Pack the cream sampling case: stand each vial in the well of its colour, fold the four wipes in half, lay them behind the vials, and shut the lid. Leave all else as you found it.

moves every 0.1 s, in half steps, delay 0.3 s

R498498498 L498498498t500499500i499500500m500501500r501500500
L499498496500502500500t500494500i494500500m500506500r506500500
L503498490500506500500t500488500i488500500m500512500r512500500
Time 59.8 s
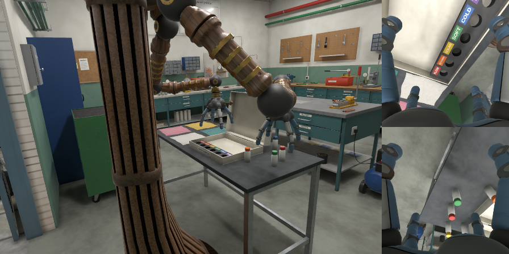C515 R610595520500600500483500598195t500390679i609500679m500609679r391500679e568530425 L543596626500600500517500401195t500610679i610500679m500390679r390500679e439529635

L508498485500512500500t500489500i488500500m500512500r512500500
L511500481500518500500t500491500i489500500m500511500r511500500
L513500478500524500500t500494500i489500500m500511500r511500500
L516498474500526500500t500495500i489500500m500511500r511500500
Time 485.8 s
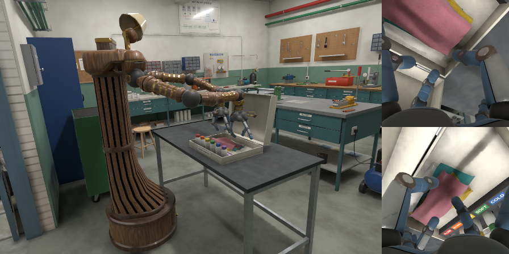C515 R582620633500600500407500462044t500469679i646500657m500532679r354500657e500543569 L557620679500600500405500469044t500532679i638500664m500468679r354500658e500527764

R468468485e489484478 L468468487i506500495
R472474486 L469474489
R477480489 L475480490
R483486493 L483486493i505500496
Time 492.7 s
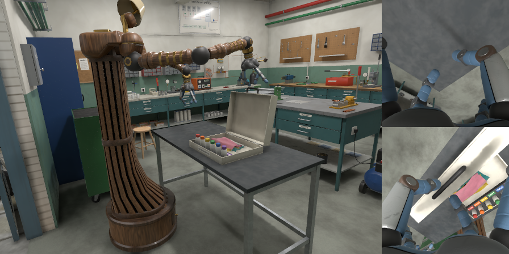C515 R613534664518598510411520459032t500474679i646500658m500526679r354500657e517484596 L492578762500600499413500452044t500532679i644500660m500468679r354500658e439480848

R498508500
R498510500
R498510498
R498510498
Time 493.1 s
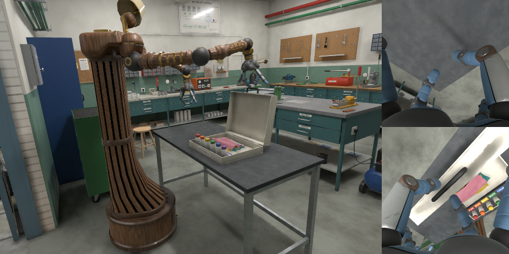C515 R613537664518598510411520459032t500474679i646500658m500526679r354500657e517486596 L492578762500600499413500452044t500532679i644500660m500468679r354500658e439480848

R500508500
R500508500
R498510500
R498510500
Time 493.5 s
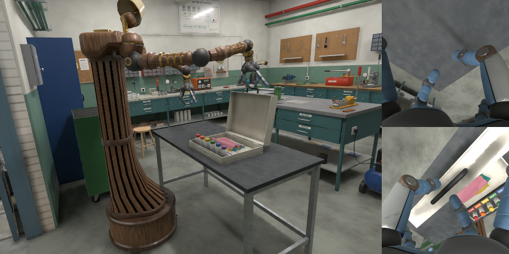C515 R614539664518598510411520459032t500474679i646500658m500526679r354500657e517487596 L492578762500600499413500452044t500532679i644500660m500468679r354500658e439480848

R500510500
R500510500
R498510500
R498508500
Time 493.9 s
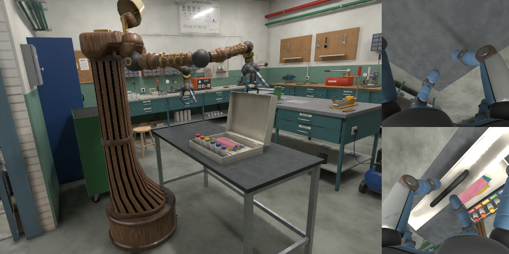C515 R614542664518598510411520459032t500474679i646500658m500526679r354500657e517489597 L492578762500600499413500452044t500532679i644500660m500468679r354500658e439480848

R498506500
hold
hold
hold
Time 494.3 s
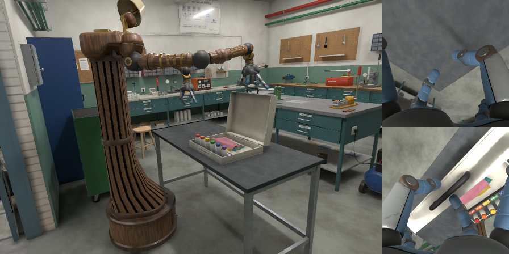C515 R615544665518598510411520459032t500474679i646500658m500526679r354500657e517490597 L492578762500600499413500452044t500532679i644500660m500468679r354500658e439480848

R498500498t500505500m500495500
R498502498
R498506500t500505500m500495500
R498506500t500505500m500495500
R498504500t500505500m500495500
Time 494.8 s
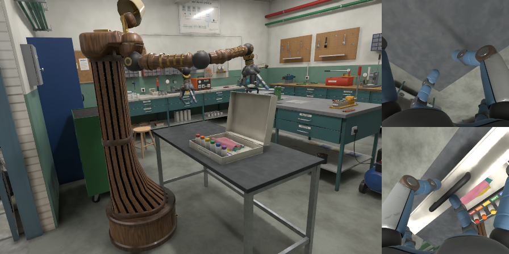C515 R615545665518598510411520459028t500476679i646500658m500524679r354500657e517490597 L492578762500600499413500452044t500532679i644500660m500468679r354500658e439480848

R498504500t500505500m500495500
Rt500505500m500494500
Rt500505500m500494500
Rt500505500m500494500
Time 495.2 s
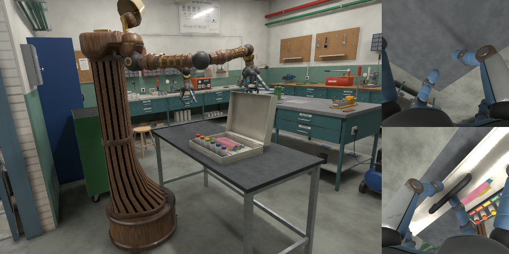C515 R615546665518598510411520459016t500483679i646500658m500518679r354500657e517491598 L492578762500600499413500452044t500532679i644500660m500468679r354500658e439480848

Rt500505500m500494500
Rt500505500m500494499
Rt500503499m500495498
Rt500510494i498500502m500484490r503500502
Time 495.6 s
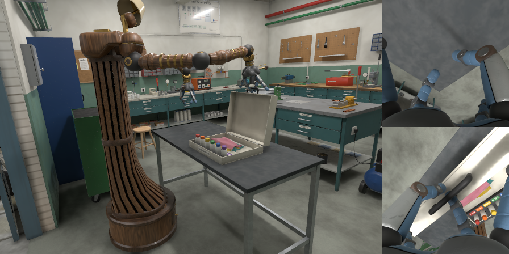C515 R615547665518598510411520459003t500489679i646500658m500512680r354500657e517491598 L492578762500600499413500452044t500532679i644500660m500468679r354500658e439480848

Rt500519488i494500505m500472481r506500505
Rt500514492i490500508m500479487r508500507
Rt500506496i491500507m500490494r508500506
Rt500501499i492500506m500497498r508500506
Ri492500506r508500506
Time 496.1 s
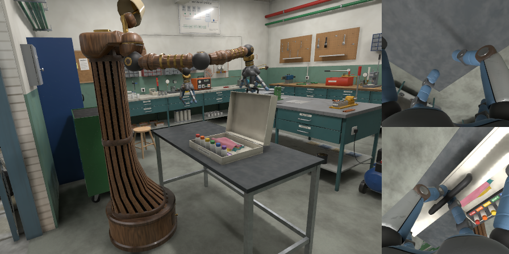C515 R615547665518598510411520459000t500493678i644500660m500507678r357500660e517491598 L492578762500600499413500452044t500532679i644500660m500468679r354500658e439480848

Rt500501499i494500504m500497498r507500505
Ri498500501r504500503
R496498497i502500498r500500499
R494498497i501500499r498500498e499496504
